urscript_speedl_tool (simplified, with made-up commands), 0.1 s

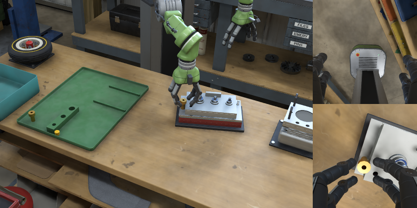R 122 890 1227, 1 100 0, 98 -1 22, 28, tips 18 -22 147, 18 22 147, -18 22 146, -18 -22 147. L 388 849 1630, 0 100 0, -84 0 -54, 126, tips 18 74 147, 18 -74 147, -18 -74 147, -18 74 147. Base. Camera 984, 1 60 80, 100 -2 0

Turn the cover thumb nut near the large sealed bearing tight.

right: speedl(in_tool([-0.015, 0.002, 0.001, -0.01, 0.04, -0.05]), a=5)
right: rq_move(198)
right: set_thumb([0.000, 0.000, 0.000])
right: set_index([0.000, 0.000, 0.000])
right: set_middle([0.000, 0.000, 0.000])
right: set_ring([0.000, 0.000, 0.000])
left: speedl(in_tool([0.000, 0.000, 0.000, 0.00, 0.00, 0.00]), a=5)
left: rq_move(0)
left: set_thumb([0.000, 0.000, 0.000])
left: set_index([0.000, 0.000, 0.000])
left: set_middle([0.000, 0.000, 0.000])
left: set_ring([0.000, 0.000, 0.000])
set_base([0.000, 0.000, 0.00])
